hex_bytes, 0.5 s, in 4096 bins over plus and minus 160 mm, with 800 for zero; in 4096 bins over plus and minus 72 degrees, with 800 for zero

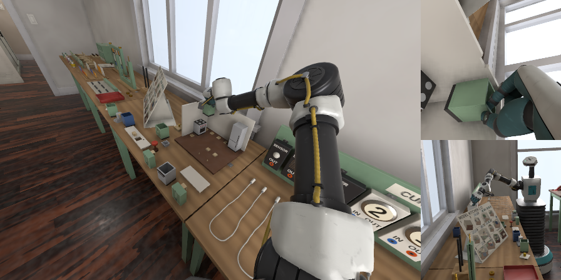R 50 312 724, 31 81 50, -64 -21 73, 0, tips 15 41 124, 16 55 125, 6 46 62, -10 43 56, -22 42 51. Base. Head -45 30. Camera 503, 8 61 79, 99 -13 0

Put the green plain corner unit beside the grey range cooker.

91C79D99E800800800FFF800800800800800800800800800800800800800800800800800800800800
